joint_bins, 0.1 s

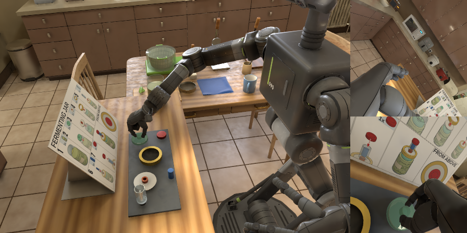R joints 66 31 -79 86 -146 78 -102, 576 -162 940, 0 0 -100, 94 -33 0, 9, tips 15 28 124, 16 62 125, 6 44 74, -10 41 66, -21 39 60. L joints -2 32 68 127 86 -85 74, 318 443 1238, 63 -77 -9, -75 -64 19, 96, tips 15 12 123, 21 -106 124, 4 -106 125, -13 -107 122, -28 -104 102. Torso joints 387. Base. Camera 521 725 1718, -10 -78 -62, -99 16 -5

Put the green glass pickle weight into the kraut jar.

130 129 129 130 130 131 127 0 128 132 126 129 124 126 128 128 128 128 128 128 128 128 128 128 128 128 128 128 128 128 255 128 128 128 128 128 128 128 128 128 128 128 128 128 128 128 128 128 128 128
